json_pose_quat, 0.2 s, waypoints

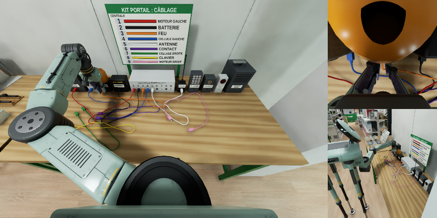R 769 394 47, 14 0 -99, 0 -100 0, 12. Base. Head 0 50. Camera 233 0 502, 64 0 -77, 0 -100 0
{"arm": {"position": [0.769, 0.394, 0.047], "rotation": [0.000, 0.998, 0.000, 0.070], "gripper": 0.012}, "base": [0.000, 0.000, 0.000], "head": [0.001, 0.878]}

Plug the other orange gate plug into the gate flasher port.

{"arm": {"position": [0.767, 0.394, 0.047], "rotation": [0.002, 0.998, -0.002, 0.068], "gripper": 0.026}}
